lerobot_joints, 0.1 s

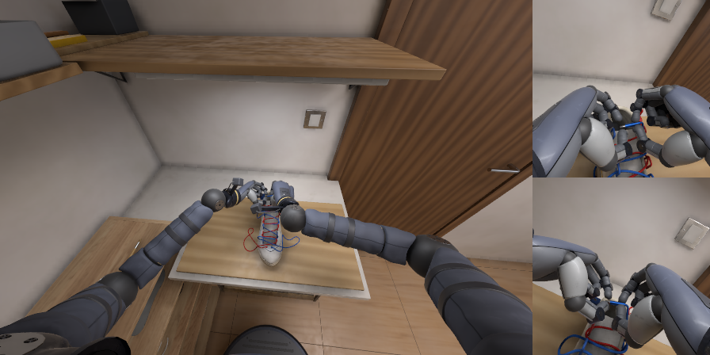R joints 53 25 -83 104 -7 -66 94, 575 20 1024, 41 27 -87, 90 -1 43, 0, tips 17 36 106, 19 53 107, 7 44 66, -10 41 59, -22 40 54. L joints 24 28 -36 98 48 -41 54, 572 37 1016, 3 -81 -59, -100 -5 2, 5, tips 17 -32 107, 18 -62 108, 6 -44 73, -9 -40 65, -22 -40 57. Torso joints 845. Base. Camera 132 6 1560, 71 6 -70, 8 -100 0
{"right_j1.pos": 52.6, "right_j2.pos": 24.5, "right_j3.pos": -82.6, "right_j4.pos": 103.7, "right_j5.pos": -6.6, "right_j6.pos": -66.1, "right_j7.pos": 94.3, "right_grip.pos": 0, "right_thumb_x.pos": 17.3, "right_thumb_y.pos": 36.0, "right_thumb_z.pos": 105.7, "right_index_x.pos": 19.0, "right_index_y.pos": 53.2, "right_index_z.pos": 107.0, "right_middle_x.pos": 6.8, "right_middle_y.pos": 43.7, "right_middle_z.pos": 66.4, "right_ring_x.pos": -9.8, "right_ring_y.pos": 41.2, "right_ring_z.pos": 59.3, "right_little_x.pos": -21.5, "right_little_y.pos": 40.4, "right_little_z.pos": 53.5, "left_j1.pos": 23.8, "left_j2.pos": 27.7, "left_j3.pos": -35.7, "left_j4.pos": 97.7, "left_j5.pos": 48.2, "left_j6.pos": -40.7, "left_j7.pos": 53.7, "left_grip.pos": 6, "left_thumb_x.pos": 17.1, "left_thumb_y.pos": -32.2, "left_thumb_z.pos": 106.5, "left_index_x.pos": 18.3, "left_index_y.pos": -61.6, "left_index_z.pos": 108.1, "left_middle_x.pos": 6.1, "left_middle_y.pos": -43.5, "left_middle_z.pos": 73.1, "left_ring_x.pos": -9.5, "left_ring_y.pos": -40.1, "left_ring_z.pos": 65.1, "left_little_x.pos": -21.7, "left_little_y.pos": -39.8, "left_little_z.pos": 56.9, "t1.pos": 845.4, "forward.pos": 0.0, "left.pos": 0.0, "turn_left.pos": 0.0}

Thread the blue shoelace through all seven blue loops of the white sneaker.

{"right_j1.pos": 52.3, "right_j2.pos": 24.4, "right_j3.pos": -82.7, "right_j4.pos": 103.3, "right_j5.pos": -7.0, "right_j6.pos": -65.7, "right_j7.pos": 94.4, "right_grip.pos": 0, "right_thumb_x.pos": 17.5, "right_thumb_y.pos": 38.4, "right_thumb_z.pos": 104.7, "right_index_x.pos": 18.9, "right_index_y.pos": 51.5, "right_index_z.pos": 106.0, "right_middle_x.pos": 6.7, "right_middle_y.pos": 43.7, "right_middle_z.pos": 66.9, "right_ring_x.pos": -9.9, "right_ring_y.pos": 41.3, "right_ring_z.pos": 59.9, "right_little_x.pos": -21.3, "right_little_y.pos": 40.4, "right_little_z.pos": 53.4, "left_j1.pos": 23.6, "left_j2.pos": 29.0, "left_j3.pos": -35.4, "left_j4.pos": 97.6, "left_j5.pos": 50.2, "left_j6.pos": -40.1, "left_j7.pos": 52.5, "left_grip.pos": 6, "left_thumb_x.pos": 17.1, "left_thumb_y.pos": -32.1, "left_thumb_z.pos": 106.5, "left_index_x.pos": 18.2, "left_index_y.pos": -61.5, "left_index_z.pos": 108.0, "left_middle_x.pos": 6.1, "left_middle_y.pos": -43.4, "left_middle_z.pos": 74.4, "left_ring_x.pos": -9.5, "left_ring_y.pos": -40.3, "left_ring_z.pos": 66.2, "left_little_x.pos": -21.7, "left_little_y.pos": -40.0, "left_little_z.pos": 58.3, "t1.pos": 845.4, "forward.pos": 0.0, "left.pos": 0.0, "turn_left.pos": 0.0}
